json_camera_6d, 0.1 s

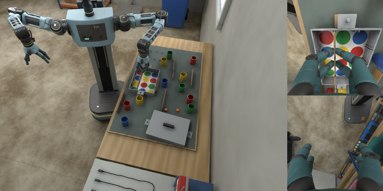R -712 -235 1308, -1 60 80, 99 -10 8, 112, tips 19 -66 131, 19 66 131, -19 66 131, -19 -66 131. L -5 -196 1462, -2 65 76, 97 20 -14, 0, tips 19 6 131, 19 -8 131, -19 -7 131, -19 7 130. Base. Camera 1135, 1 -61 -80
{"right": {"position": [-0.712, -0.235, 1.308], "rotation": [-0.130, -0.791, 0.598, 0.992, -0.100, 0.083], "gripper": 0.112, "thumb": [0.019, -0.066, 0.131], "index": [0.019, 0.066, 0.131], "middle": [-0.019, 0.066, 0.131], "ring": [-0.019, -0.066, 0.131]}, "left": {"position": [-0.005, -0.196, 1.462], "rotation": [0.244, -0.738, 0.630, 0.970, 0.197, -0.144], "gripper": 0.000, "thumb": [0.019, 0.006, 0.131], "index": [0.019, -0.008, 0.131], "middle": [-0.019, -0.007, 0.131], "ring": [-0.019, 0.007, 0.130]}, "base": [0.000, 0.000, 0.000]}

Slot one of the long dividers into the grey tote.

{"right": {"position": [-0.713, -0.236, 1.308], "rotation": [-0.130, -0.790, 0.599, 0.992, -0.100, 0.083], "gripper": 0.112, "thumb": [0.019, -0.066, 0.131], "index": [0.019, 0.066, 0.131], "middle": [-0.019, 0.066, 0.131], "ring": [-0.019, -0.066, 0.131]}, "left": {"position": [-0.004, -0.197, 1.467], "rotation": [0.244, -0.744, 0.622, 0.970, 0.199, -0.142], "gripper": 0.000, "thumb": [0.019, -0.007, 0.125], "index": [0.019, 0.011, 0.121], "middle": [-0.019, 0.011, 0.121], "ring": [-0.019, -0.010, 0.121]}, "base": [0.000, 0.000, 0.000]}
